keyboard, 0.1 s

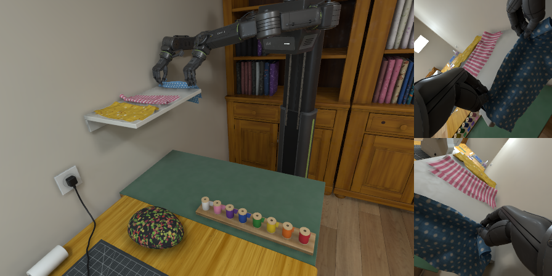R -247 243 1148, -2 100 -3, -63 -4 -77, 0, tips 19 47 99, 19 53 105, 5 36 102, -10 42 102, -23 44 92. L -98 243 1067, -3 100 -3, 72 4 69, 0, tips 13 -40 101, 19 -47 107, 4 -45 104, -10 -39 103, -24 -40 92. Base. Camera 673, -4 45 89, 100 9 0

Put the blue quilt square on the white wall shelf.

R> a4 f1 s6 L> a4 s6
